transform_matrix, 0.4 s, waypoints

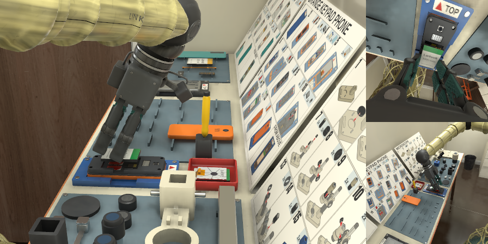R 559 -136 62, -44 0 -90, -1 -100 0, 39. Base. Camera 726 -852 404, -6 92 -39, 100 7 0
matrix: 0.898 -0.008 -0.440 0.559 -0.007 -1.000 0.003 -0.136 -0.440 0.000 -0.898 0.062; gripper: 0.039
base: 0.000 0.000 0.000

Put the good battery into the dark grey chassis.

matrix: 0.898 -0.008 -0.440 0.558 -0.007 -1.000 0.004 -0.136 -0.440 0.000 -0.898 0.053; gripper: 0.030
